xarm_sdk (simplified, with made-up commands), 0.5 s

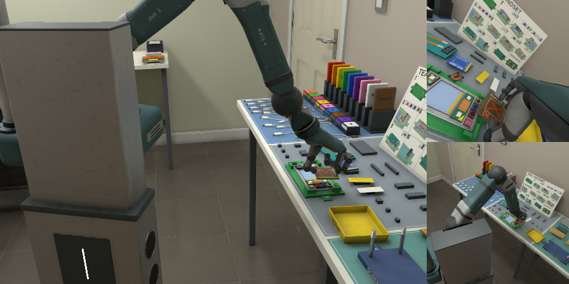R 183 -523 68, 5 2 -100, 13 -99 -1, 31, tips 16 15 110, 15 78 111, 7 45 63. Base. Camera -832 -452 573, 90 20 -38, 21 -98 -3
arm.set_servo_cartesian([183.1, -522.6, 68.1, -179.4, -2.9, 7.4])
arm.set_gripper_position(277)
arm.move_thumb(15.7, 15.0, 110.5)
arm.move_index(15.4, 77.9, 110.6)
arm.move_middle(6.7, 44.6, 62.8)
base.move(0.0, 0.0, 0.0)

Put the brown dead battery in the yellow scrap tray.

arm.set_servo_cartesian([82.5, -554.5, 74.6, -179.7, -2.6, -3.4])
arm.set_gripper_position(148)
arm.move_thumb(16.8, 32.8, 105.8)
arm.move_index(18.2, 61.2, 105.1)
arm.move_middle(6.7, 44.1, 63.4)
